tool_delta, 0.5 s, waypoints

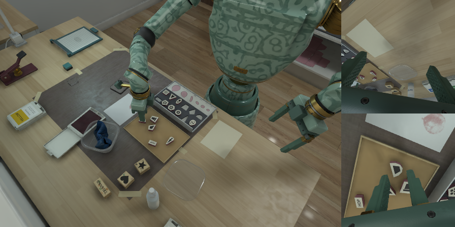R -92 703 526, 0 100 -1, 14 1 99, 29. L 344 576 366, -41 91 -2, 5 0 -100, 100. Base. Camera 753, 2 80 60, 100 -2 0

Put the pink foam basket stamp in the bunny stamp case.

R505500510501500501500 L500500500 B500500500
